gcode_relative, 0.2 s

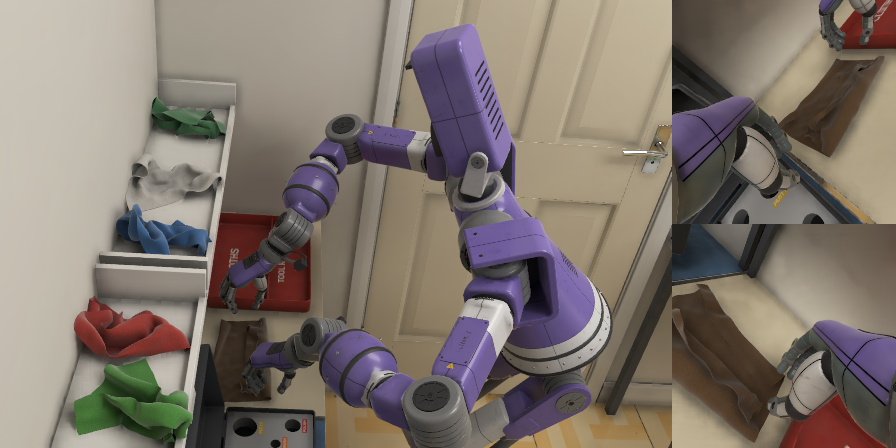R 543 -74 72, 0 1 -100, 96 27 0, 33, tips 15 23 124, 21 71 125, 4 71 125, -13 71 121. L 471 186 104, 0 0 -100, -91 42 0, 25, tips 15 -27 125, 21 -67 125, 4 -67 125, -12 -67 121. Base. Camera 472 1266 1305, -7 -80 -59, -100 1 9

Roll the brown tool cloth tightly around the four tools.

T2 G91 G1 X2.9 Y-5.4 Z-1.5 A0.0 B0.0 C1.8 S30.2
T2 M100 (thumb) 0.0 3.1 0.0
T2 M100 (index) 0.0 -2.6 -0.1
T2 M100 (middle) 0.0 -2.9 0.0
T2 M100 (ring) 0.5 -3.0 0.4
